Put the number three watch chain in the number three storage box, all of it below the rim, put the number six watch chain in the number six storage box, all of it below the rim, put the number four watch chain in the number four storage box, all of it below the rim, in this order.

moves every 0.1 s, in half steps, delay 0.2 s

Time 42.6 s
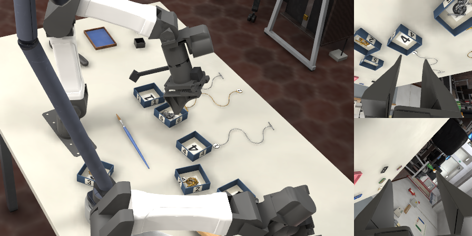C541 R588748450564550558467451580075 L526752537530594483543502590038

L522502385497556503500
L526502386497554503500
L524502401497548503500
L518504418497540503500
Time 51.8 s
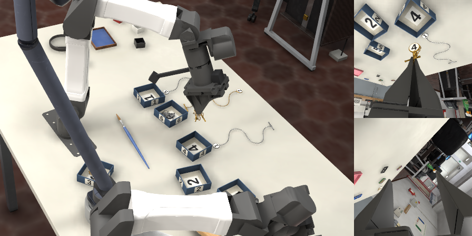C541 R588748450564550558467451580075 L539746533533593484540502592003

L507598487496498499500
L511598488496498499500
L513596490
L513588493497500497500
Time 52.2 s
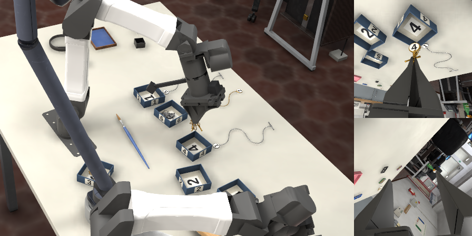C541 R588748450564550558467451580075 L537757532532593484540503592003

L513576493
L514564491
L514554491
L511548491497500494522
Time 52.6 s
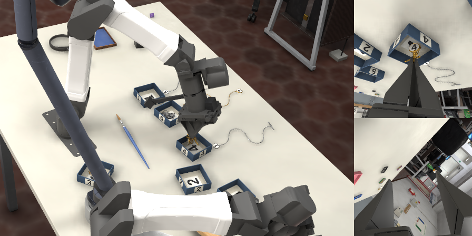C541 R588748450564550558467451580075 L537769532530594484539503592003

L496546493
hold
hold
hold
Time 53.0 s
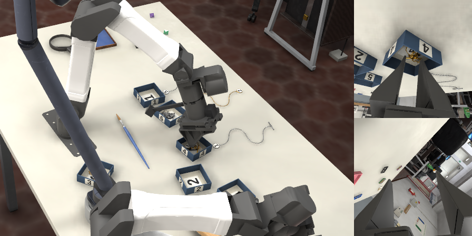C541 R588748450564550558467451580075 L538775532532593483539503592025

hold
hold
hold
L494488492499500504500
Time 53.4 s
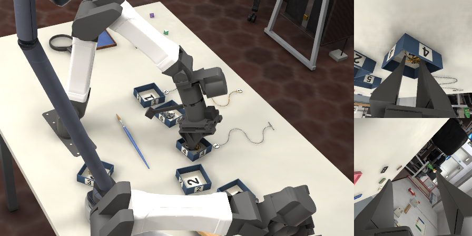C541 R588748450564550558467451580075 L538775532534593483539502592025

L490462490
L490432490
L494402489497500500514
L493382496499500496500
L480380506
L456390516
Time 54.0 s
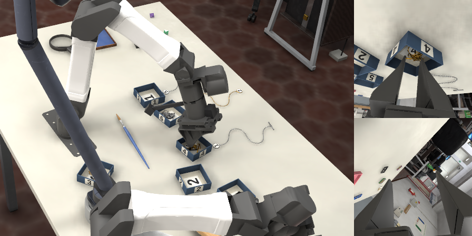C541 R588748450564550558467451580075 L538769532532593483539503592038

L433406527
L426426528500502506500
L433444527
L452462515
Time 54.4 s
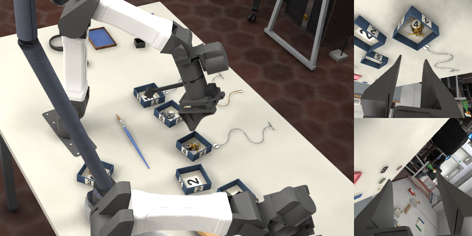C541 R588748450564550558467451580075 L535754534535592483539502592039

hold
hold
hold
hold
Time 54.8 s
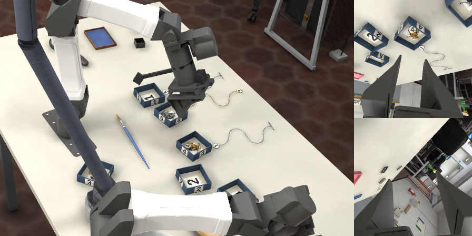C541 R588748450564550558467451580075 L528749536533593484539502592039

hold
hold
hold
hold
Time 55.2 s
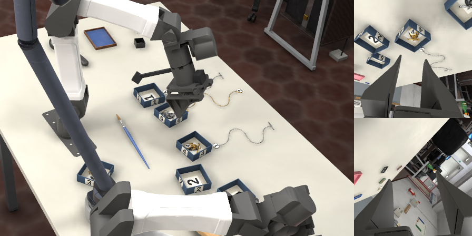C541 R588748450564550558467451580075 L528749536533593484539502592039

hold
hold
hold
hold
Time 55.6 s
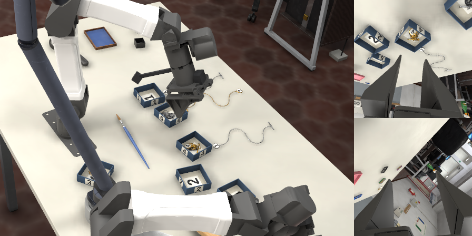C541 R588748450564550558467451580075 L528749536533593484539502592039

done
